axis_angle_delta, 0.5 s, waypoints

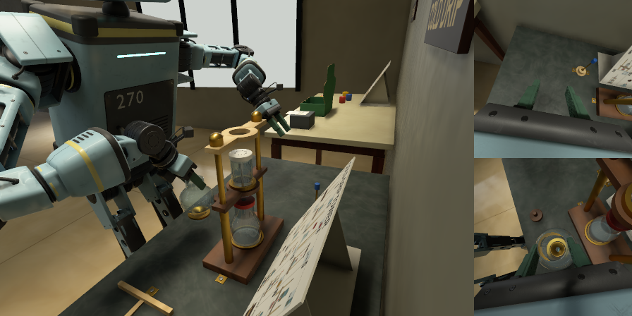R 302 -59 176, 8 57 -82, 99 -16 -1, 54. L 428 324 225, 65 -1 -76, -1 -100 0, 51. Base. Camera 760 -548 519, -49 78 -39, 86 50 -7

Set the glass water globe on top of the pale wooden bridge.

right position: 3.6 -1.1 18.4; rotation: 0.00 -0.01 -1.00 6.4; gripper: 4.4
left position: 0.0 0.0 0.0
